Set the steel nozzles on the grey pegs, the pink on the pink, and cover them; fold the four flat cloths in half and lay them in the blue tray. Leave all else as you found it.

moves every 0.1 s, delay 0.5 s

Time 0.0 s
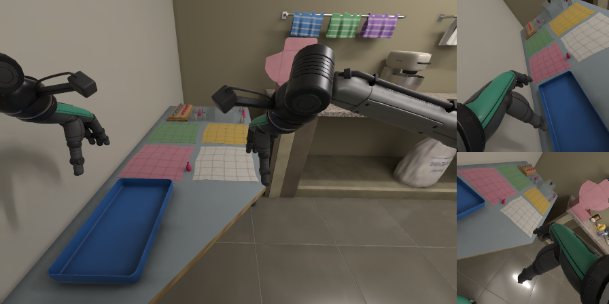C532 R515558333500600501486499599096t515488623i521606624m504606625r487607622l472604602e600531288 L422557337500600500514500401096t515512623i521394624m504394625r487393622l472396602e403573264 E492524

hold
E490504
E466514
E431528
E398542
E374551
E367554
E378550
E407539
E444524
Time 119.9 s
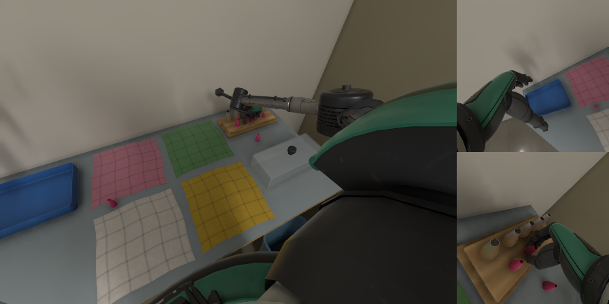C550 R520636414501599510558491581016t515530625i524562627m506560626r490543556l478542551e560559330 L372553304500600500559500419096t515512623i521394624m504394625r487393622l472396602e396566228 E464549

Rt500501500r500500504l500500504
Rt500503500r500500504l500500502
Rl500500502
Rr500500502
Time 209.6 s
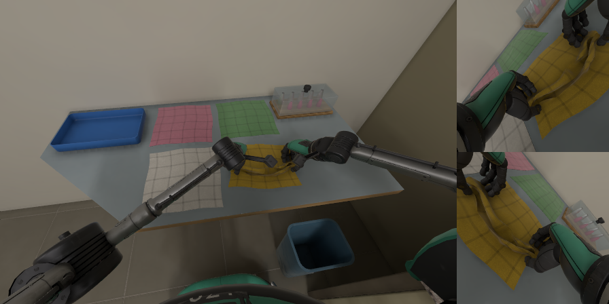C549 R553628348499600501462499592029t515526624i521570625m504571625r487566622l472568609e618554265 L508629345500600502480502402029t515475624i521431625m504431625r488436621l472434609e437589266 E491546

Rt500501501i500496500m500496500r500494500l500495500 Lt500499501i500505500m500504500r500505500l501506500
Rt500503500i500495500m500494500r500494500l500495500 Lt500496500i500506500m500505500r500505500l500506500
Rt500504500i500495500r500494500l500495500 Lt500495500i500505500m500505500r500505500l500506500
Rt500504500i500495500m500495500r500494500l500495500 Li500506500m500505500r500505500l500506500
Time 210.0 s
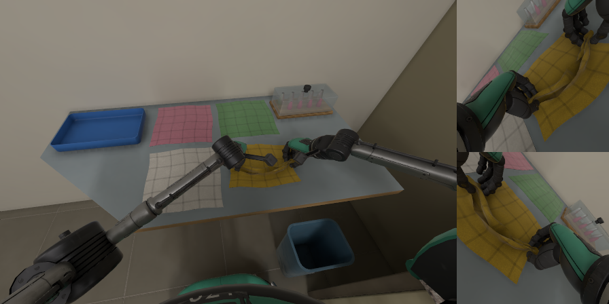C549 R554628350499600501462499592015t516535623i521564625m504567625r487563622l472566609e618554266 L508628346500600502480502402016t515466623i521436625m504435625r488438621l472436609e437589267 E491546

Rt500504500i500495500m500494500r500494500l500495500 Lt500496500i500506500m500505500r500505500l500506500
Rt500504500i500495500m500494500r500494500l500494500 Lt500495500i500506500m500505500r500505500
Rt500505500i500494500m500494500l500494500 Lt500495500i500507499m500505500r500505500
Rt500506499i500493499m500494499 Lt500495500i500507498m500505500
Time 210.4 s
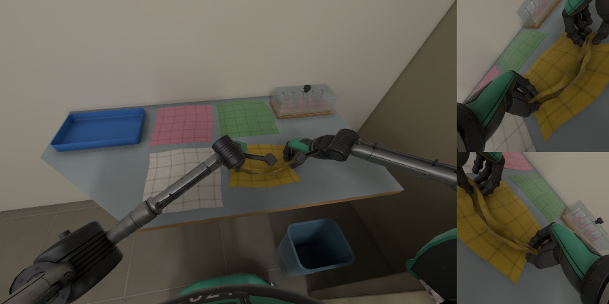C549 R554628350499600501462499592011t515535624i521560625m504561626r487556622l472559609e618554266 L508628346500600502480502402010t515466624i521441626m504441625r488444622l472444610e437589267 E491546

Rt500508499i500492498m500493499 Lt500493499m500506499
Rt500506499i500495499m500497499 Lt501494498m500502499
Rt501513496i499492497m500496497 Lt502487496i499508498m500503498
Rt502521493i498488496m500494497 Lt502481493i498511496m501505497
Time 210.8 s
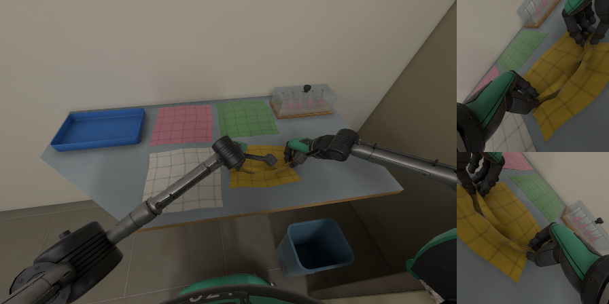C549 R554628350499600501461499592002t515537625i521555626m504554626r487548622l472551610e618554266 L508628346500600502480502402000t515461625i521447626m504447626r488451622l472451610e437589267 E491546

Rt502525491i498487495m501492496 Lt503479492i498513495
hold
L500499500t503479492m500506497
R500499500m500492496 L500498500
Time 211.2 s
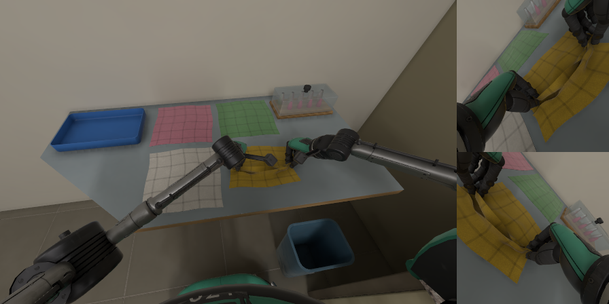C549 R554628350499600501461499592001t515536626i522552626m504553627r487548622l472549609e618554266 L508628346500600502480502402000t514461625i522449626m504449626r488453622l472451610e437589267 E491546

R500497500 L500496500
R500494500 L500494500
R500491500 L500492500t503479492
R500489500 L500489500
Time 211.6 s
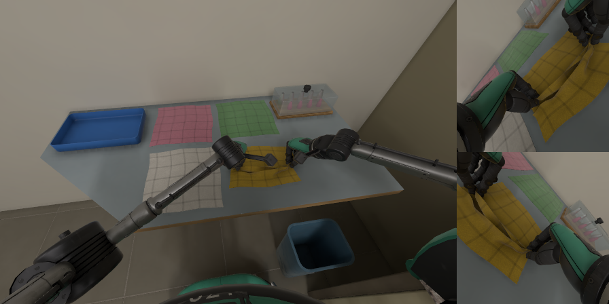C549 R554628350499600501462499592001t514537626i520552626m505553627r487548622l472549609e618554266 L508628346500600502480502402000t514460625i522449626m504449626r488453622l472451610e437589267 E491546

R500487500 L499487500
R500486500 L499486500
R500485500 L499486499
R500485500 L500485499
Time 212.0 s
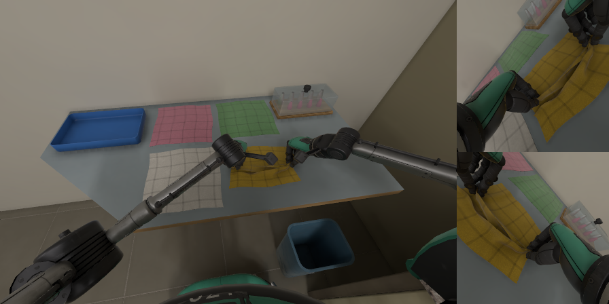C549 R554626350499600501461499592001t514537626i520552626m504553627r487548622l472549609e618554266 L508627346500600502480502402000t514460625i522449626m504449626r488453622l472451610e437589267 E491546

R500486500 L500486500
R500488500 L500487500
R500491500 L500491500
hold
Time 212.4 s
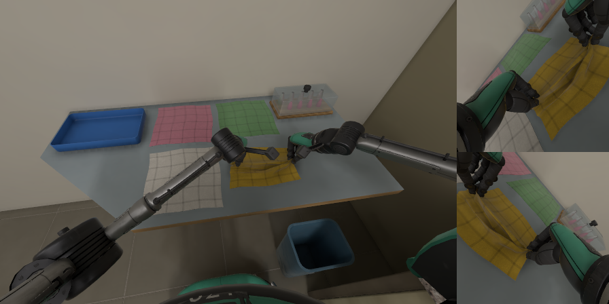C549 R554621350499600501461498592001t514537626i520552626m504553627r487548622l472549609e619551265 L508621346500600502480502402000t514460625i522449626m504449626r488453622l472451610e437588268 E491546

hold
hold
hold
R500495500 L500495500
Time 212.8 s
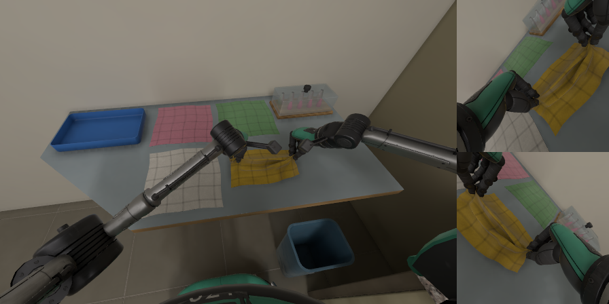C549 R554616350499600501461498592001t514537626i520552626m504553627r487548622l472549609e620549265 L508616346500600502480502402000t514460625i522449626m504449626r488453622l472451610e437587269 E491546

R500490500 L499490499
R501485500 L499485499
R500483500 L499483499
R501481501 L500481499
R500480501 L499480499
R500479501 L499479499
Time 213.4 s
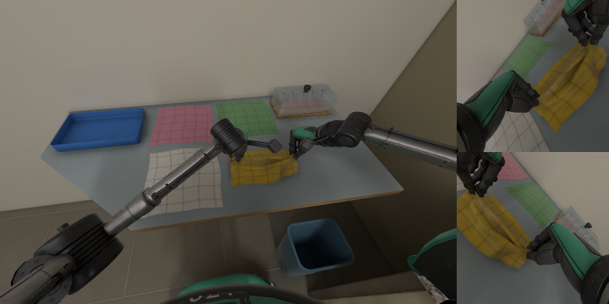C549 R554615350499600501461499592001t514537626i520552626m504553627r487548622l472549609e620548265 L508615346500600502480502402000t514460625i522449626m504449626r488453622l472451610e437587270 E491546

R500479500 L499478499
R501479500 L499478499
R501479500 L499478499e500491509
R501480501 L499480499
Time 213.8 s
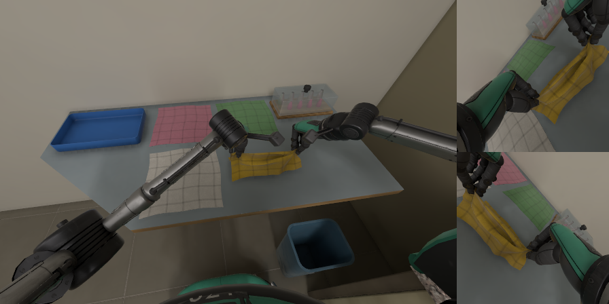C549 R554608350499600501461498592001t514537626i520552626m504553627r487548622l472549609e621545265 L508608345500600502480502402000t514460625i522449626m504449626r488453622l472451610e437585272 E491546

R501482501 L499483499
R500485501 L499485500
R501487500 L499487500
L499492500
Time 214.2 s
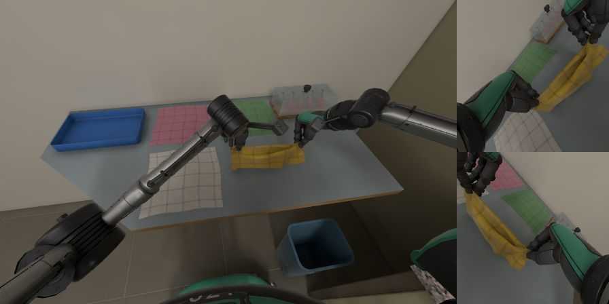C549 R554599350499600501461499592001t514537626i520552626m504553627r487548622l472549609e622543264 L507599345500600502480502402000t514460625i522449626m504449626r488453622l472451610e438583274 E491546

R501497500
hold
hold
hold
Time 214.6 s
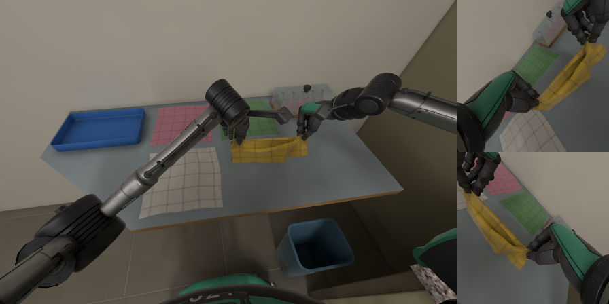C549 R554593350499600501461499592001t514537626i520553626m504553627r487548622l472549609e622541264 L507593345501600502480502402000t514460625i522449626m504449626r488453622l472451610e438581276 E491546

hold
hold
hold
hold
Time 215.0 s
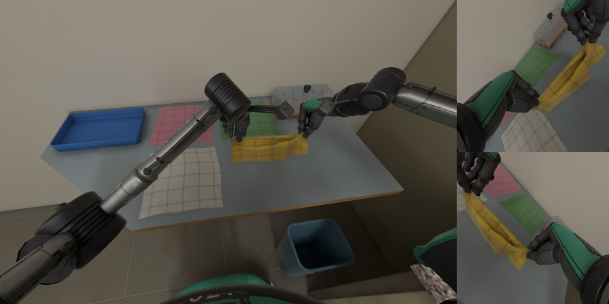C549 R554591350499600501461499592001t514537626i520553626m504553627r487548622l472549609e622541264 L507591345501600502480502402000t514460625i522449626m504449626r488453622l472451610e438580277 E491546

hold
B501501500
B503507500
B507517500
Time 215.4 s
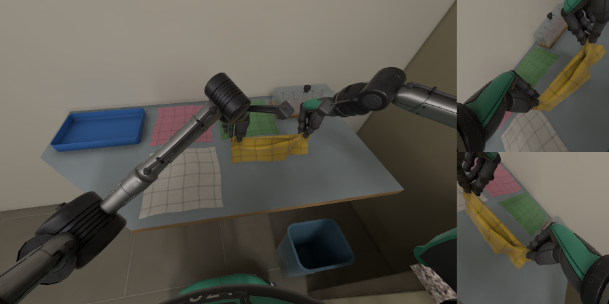C549 R554591350499600501461499592001t514537626i520553626m504553627r487548622l472549609e622541264 L507591345500600502480502402000t514460625i522449626m504449626r488453622l472451610e439580277 E491546

R498500501 B513528499
B518538499
B522547499
B525554499
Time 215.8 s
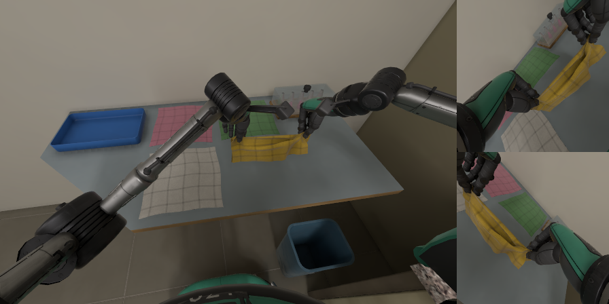C549 R554591350499600501461499592001t514537626i520553626m504553627r487548622l472549609e622541264 L507591345500600502480502402000t514460625i522449626m504449626r488453622l472451610e438580277 E491546

B528560499
B529563499
L498500500 B529565499
B529564498
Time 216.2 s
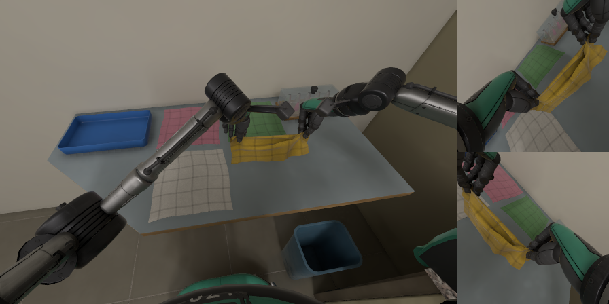C549 R554591351499600501461498592001t514537626i520553626m504553627r487548622l472549609e618541265 L507591345500600502480502402000t514460625i522449626m504449626r488453622l472451610e435580278 E491546

B528561498
B526556499
B523549499
B519541499
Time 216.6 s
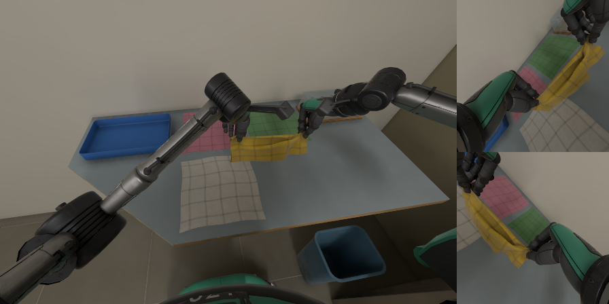C549 R554591350499600501461499592001t514537626i520553626m504553627r487548622l472549609e618541265 L507591345500600502480502402000t514460625i522449626m504449626r488453622l472451610e435580278 E491546

B514531499
B509520500
B504509500
hold
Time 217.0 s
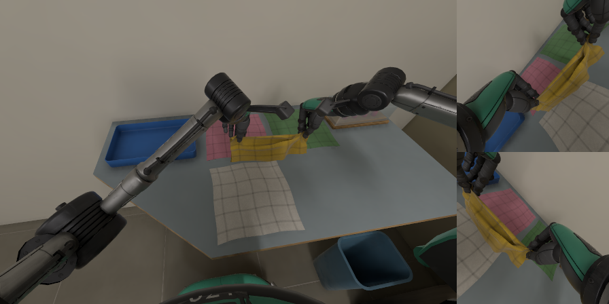C549 R554591350499600501461499592001t514537626i520553626m504553627r487548622l472549609e620541265 L508591345501600502480502402000t514460625i522449626m504449626r488453622l472451610e437580277 E491546

hold
hold
hold
hold
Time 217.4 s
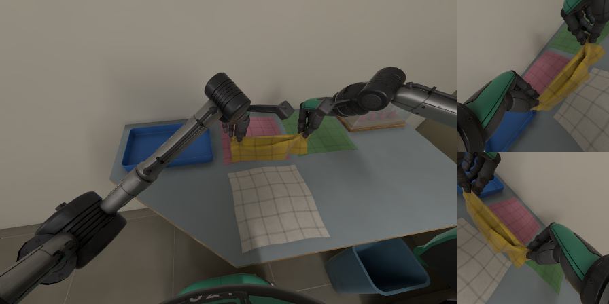C549 R555591350500600501461499592001t514537626i520553626m504553627r487548622l472549609e623541264 L508591345501600502480502402000t514460625i522449626m504449626r488453622l472451610e440580277 E491546

L499500500
hold
hold
hold
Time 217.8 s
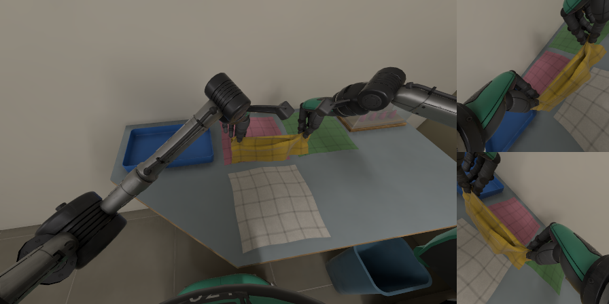C549 R554591351499600501461499592001t514537626i520553626m504553627r487548622l472549609e621541264 L507591345500600502480502402000t514460625i522449626m504449626r488453622l472451610e438580277 E491546

hold
hold
hold
hold
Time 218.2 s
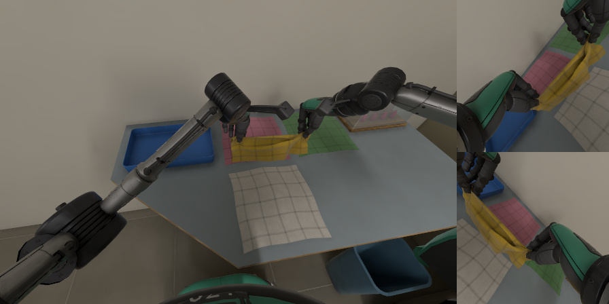C549 R554591350499600501461499592001t514537626i520553626m504553627r487548622l472549609e622541264 L507591345500600502480502402000t514460625i522449626m504449626r488453622l472451610e439580277 E491546

hold
hold
hold
hold
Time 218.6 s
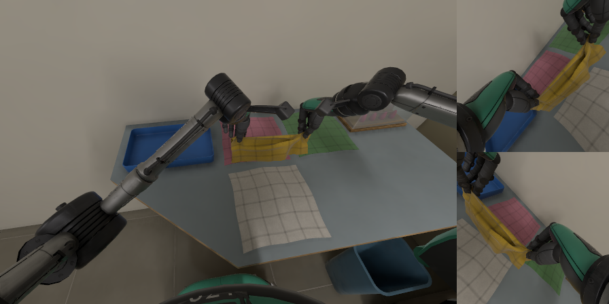C549 R554591350499600501461499592001t514537626i520553626m504553627r487548622l472549609e622541264 L507591345500600502480502402000t514460625i522449626m504449626r488453622l472451610e439580277 E491546

hold
hold
hold
R492498501 L492498500e490496502
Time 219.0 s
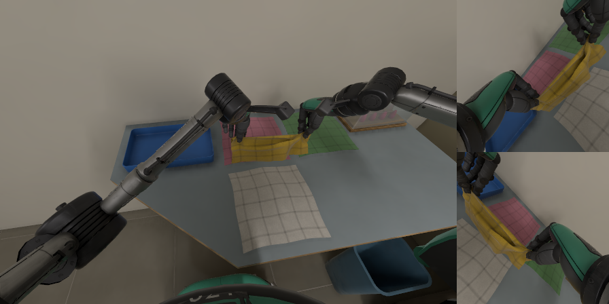C549 R554591350499600501461499592001t514537626i520553626m504553627r487548622l472549609e622541264 L507591345500600502480502402000t514460625i522449626m504449626r488453622l472451610e439580277 E491546

R484496501500499500500 L484496501499499500500e480491505
R473493502500498500500 L473493502499498500500e469486506
R467492503499498499500 L466492502499498500500e467487503
R461492504499498499500 L461492502499498500500e468492497
R459492504499498499500 L458492502
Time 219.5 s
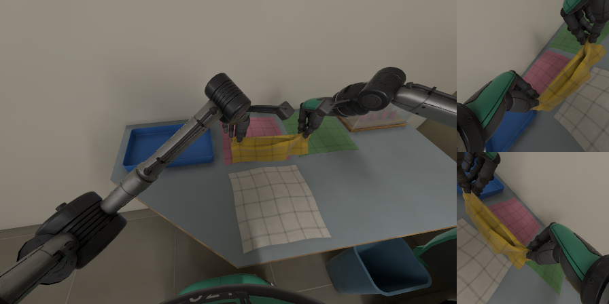C549 R554591350499600501461499592001t514537626i520553626m504553627r487548622l472549609e622541264 L507591345500600502480502402000t514460625i522449626m504449626r488453622l472451610e439580277 E491546

R457494504 L457495502499499500500
R457497503 L456497503
R456500503 L456499503
R457501504 L456500503
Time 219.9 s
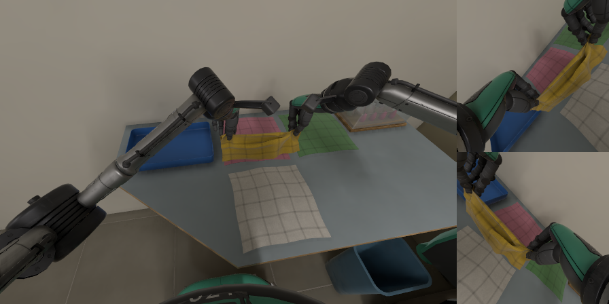C549 R545589351499600501460499591001t514537626i520553626m504553627r487548622l472549609e618547271 L498589345500600501482501402000t514460625i522449626m504449626r488453622l472451610e428576278 E491546

R457500504 L457501503
R457500504 L457500503e480501484
R457501504 L456501503
R457501504e466503520 L456501503
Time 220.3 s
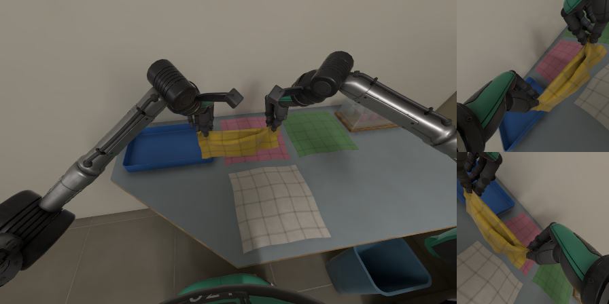C549 R526586353500600500458500591001t514537626i520553626m504553627r487548622l472549609e604558285 L479587346501600500484501401000t514460625i522449626m504449626r488453622l472451610e414575273 E491546

R457501504 L456501503
R457500504501499500500 L456501503
R457501503 L456502503
R458501504 L457500503
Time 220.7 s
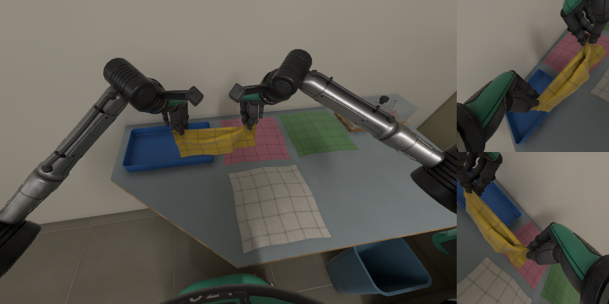C549 R508587354500600499458500591001t514537626i520553626m504553627r487548622l472549609e590563295 L462587347501600500484500401000t514460625i522449626m504449626r488453622l472451610e405575266 E491546

R460501504 L459501503
R464501504 L463500503
R471500503 L470500502
R479500502 L478500501
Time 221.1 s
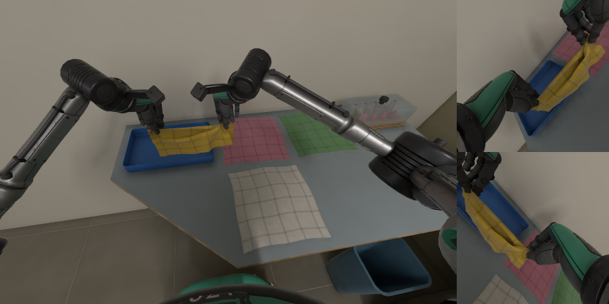C549 R491587356500600500458500591001t514537626i520553626m504553627r487548622l472549609e575564302 L444588348500600500484500401000t514460625i522449626m504449626r488453622l472451610e397573259 E491546

R489500501 L488500500
hold
R501500501
hold
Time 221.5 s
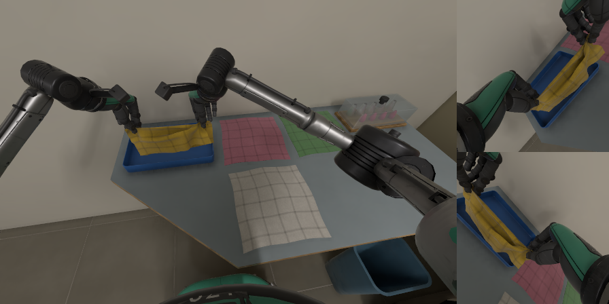C549 R477588357500600500457501590001t514537626i520553626m504553627r487548622l472549609e564563304 L430588349500600500484500401000t514460625i522449626m504449626r488453622l472451610e392571255 E491546

L500500500
hold
hold
hold
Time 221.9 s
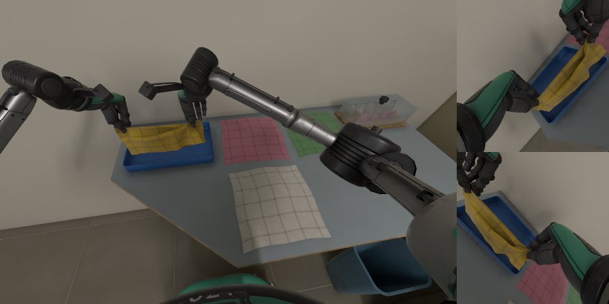C549 R471588357500600500458500591001t514537626i520553626m504553627r487548622l472549609e558563305 L424588350501600500484500401000t514460625i522449626m504449626r488453622l472451610e391570253 E491546

hold
hold
hold
R500504500 L499504500
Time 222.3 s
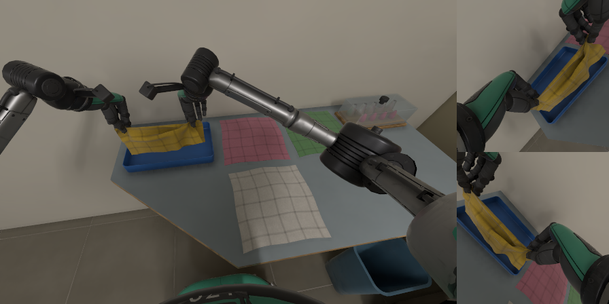C549 R471588358500600500457500591001t514537626i520553626m504553627r487548622l472549609e559563305 L424588350500600500484500401000t514460625i522449626m504449626r488453622l472451610e391571253 E491546

R500510500 L499510500
R500516500 L499517500
R500520500e502504498 L500520500
R500522502 L499522502
R500523504 L499522504
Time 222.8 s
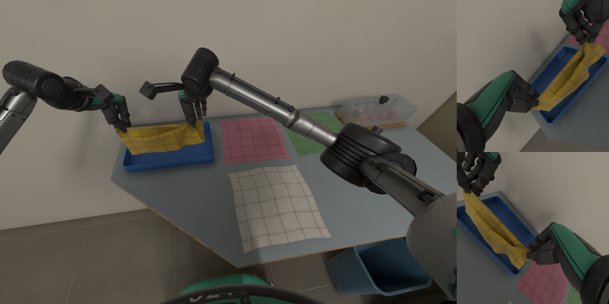C549 R471588358500600500457500591001t514537626i520553626m504553627r487548622l472549609e559563305 L424588350500600500484500401000t514460625i522449626m504449626r488453622l472451610e391571253 E491546

R500520507 L498521507
R500518510 L499518509500500500500
R499516511 L498516511
R499516512 L498515512
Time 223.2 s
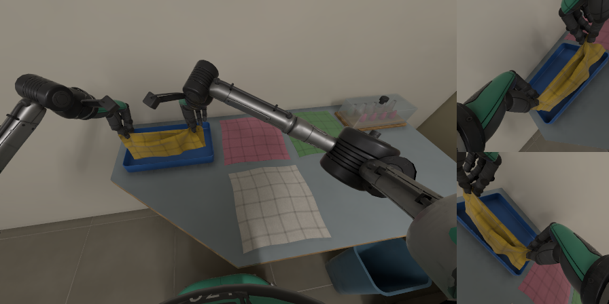C549 R470594358500600500457500590001t514537626i520553626m504553627r487548622l472549609e559565304 L424595350500600500484500401000t514460625i522449626m504449626r488453622l472451610e391572251 E491546

R499515512 L498514513
R499515513 L498514513
R499514514 L498513514
R498513515 L498513514
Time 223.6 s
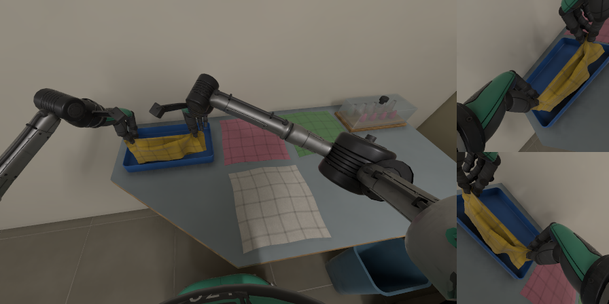C549 R470603361500600500458500591001t514537626i520553626m504553627r487548622l472549609e558567303 L423604354501600500484500401000t514460625i522449626m504449626r488453622l472451610e393575252 E491546

R499513515 L497512515
R499513514 L497513514
R499513514 L498513514
R499513514 L498513513
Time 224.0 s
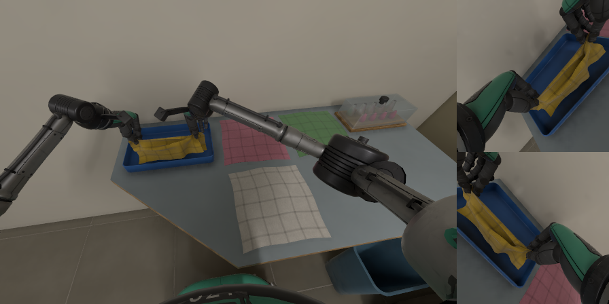C549 R469609366500600500457500590001t514537626i520553626m504553627r487548622l472549609e556568303 L423609358500600500484500401000t514460625i522449626m504449626r488453622l472451610e396576254 E491546

R499513512 L498513512
R499513511 L498513511
R499513511 L498513511
R499513511 L498512510
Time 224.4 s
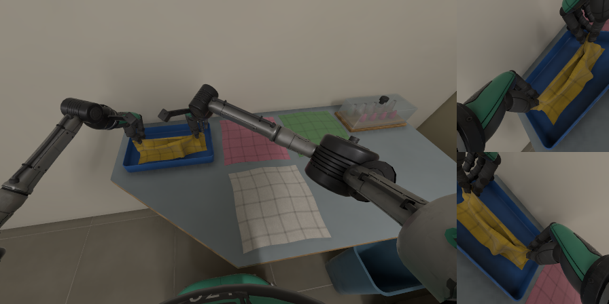C549 R468614372500600499457501590001t514537626i520553626m504553627r487548622l472549609e552568303 L422615364501600500484500401000t514460625i522449626m504449626r488453622l472451610e399576258 E491546

R499513510 L498512509
R500512509501501500500 L498511509
R500509507 L498509507
R500506505 L499506505
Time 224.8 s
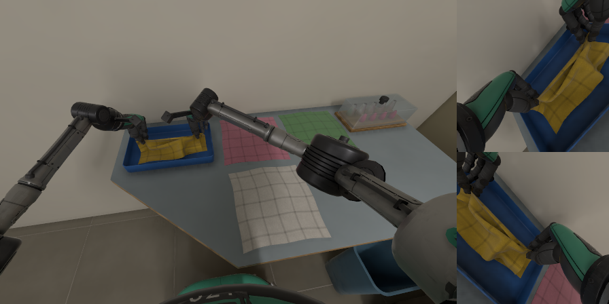C549 R467619376500600499457501590001t514537626i520553626m504553627r487548622l472549609e547567303 L421620369501600500484500401000t514460625i522449626m504449626r488453622l472451610e403577262 E491546

R500503503 L499503503
hold
hold
hold
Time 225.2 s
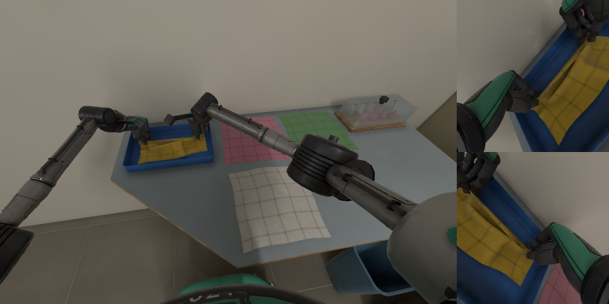C549 R467625380500600500458500591001t514537626i520553626m504553627r487548622l472549609e541567302 L420626373501600500484500401000t514460625i522449626m504449626r488453622l472451610e406577266 E491546

Rt502521492i500489496m501494497r500501500l500501500 Lt503482493i498510496m501504497r500498500l500498500
Rt502509496i501500499m500502498r500508500l499507500 Lt502494497i499500499m500496499r499491501l499492501
Rt501495498i500510499m500511499r500515500l499517501 Lt501507499i499487501m500488500r500485500l499485501
Rt500490499i499513499m500512499r500516500l500517500 Lt501512500i499484501m500486500r500482501l500485500
Rt500487500i499513499m500511500l501509499 Lt501514500i499483499m500489500r500489500l501491499
Rt500493500i500506500m500505500r500506500l501505499 Lt500508500i500493499m500495500l501494499
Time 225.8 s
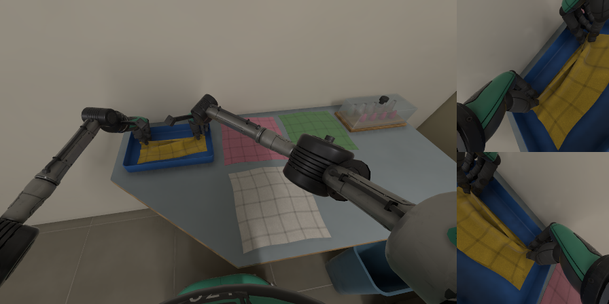C549 R467626381500600500458500591001t514537626i520553626m504553627r487548622l472549609e540566302 L420627373500600500484500401000t514460625i522449626m504449626r488453622l472451610e407577266 E491546

Rt500498500m500501500l501503500 Lt500502500r500499499
hold
Ll500499500
Li500501500
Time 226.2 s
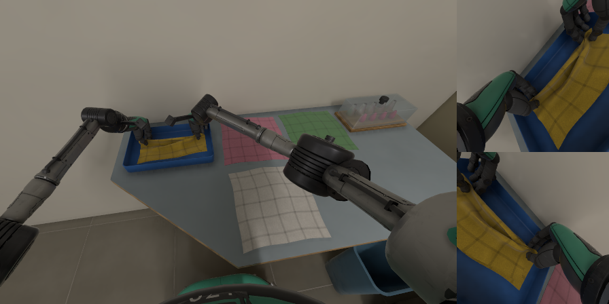C549 R467626381500600500458500591012t515534624i521561625m504562625r487561622l471564610e540567302 L420627373500600500484500401011t515466624i521440627m504438625r487438622l471438610e407577266 E491546

hold
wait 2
R500494500t500502500i500497500m500498500r500498500l500498500 L500494499t500498500i500502500m500502500r500502500l500502500
R500488500t500505499i500498499m500499499r500494500l500494500 L500488499t500494499i500504499
R500485499t500502500i500498500m500498500r500498500l500498500 L500484498t500498500i500501500
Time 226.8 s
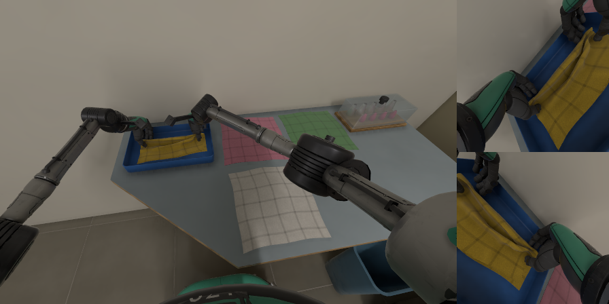C549 R467626381500600500458500591025t515527624i521567625m504566625r487567622l473569609e540566302 L420627373500600500484500401024t515473625i521434626m504434625r487433621l472432609e407577266 E491546

R501487496t500504499i500498500m500499500r500495500l500495500 L500485497t500499500i500501500m500502500r500502500l500502500
R501492491t500500501i500500501r500500499l500501500 L501490491501500500500t500497499i500502499
R502497486501500500500t500502500i500499500e517505500 L501496486t500499500i500501500
R502501483502500501500t501508498i500496499m500497500r500502500l500502500 L501501482502500499500
R502502483502499501500t500499500i500499500m500499500 L501502483502500499500
R501505487m500499500 L501505486t500501500
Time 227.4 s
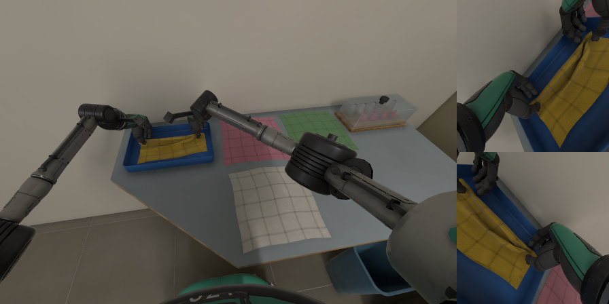C549 R467622381500600500458500591019t515530624i521564625m504565625r487563622l472565609e542566303 L420622373500600500484500401019t515469624i521436625m504435625r487435621l472433609e406576266 E491546

R501509492t499496501 L501509492
R501512497500500500500 L500513496500500500500
R501513499 L500513499
R500510500 L500510500
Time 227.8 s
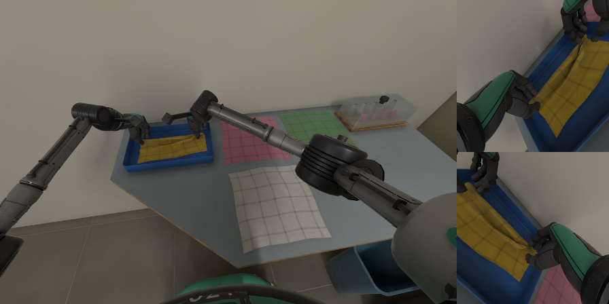C549 R467620376499600502458497591012t516535623i521562625m504563625r487563622l472566609e549568302 L421621367501600502484503401017t515469624i521437625m504437625r487437621l472435609e402578259 E491546

R500507500 L500507500
R500505500 L500505500
R500504500 L500504500
R500504500 L500504500
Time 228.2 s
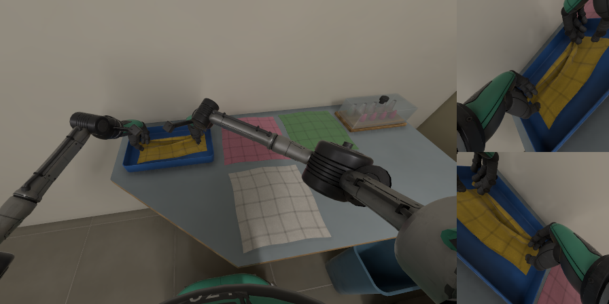C549 R468623373499600503458497590017t515531624i521563626m504563625r487564622l472566609e550570301 L421624365501600503484503401017t515469624i521437625m504437625r487437621l472435609e401579257 E491546

R500505500 L500504500
L500503500
hold
Rt501499501
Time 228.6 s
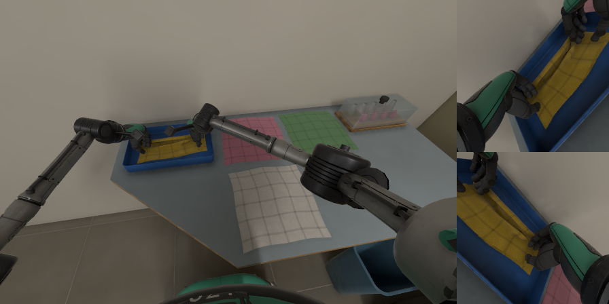C549 R468627373499600503457497590017t515531624i521563626m504563625r487564622l472566609e549571301 L421627365501600503484503401017t515469624i521437625m504437625r487437621l472435609e402580256 E491546

hold
Lt500501501
Rt501496500i500502500m500503500r500502500l500502500 L500502501t500504501i500498500m500497500r500497500l501497500
R500504501 L500502502
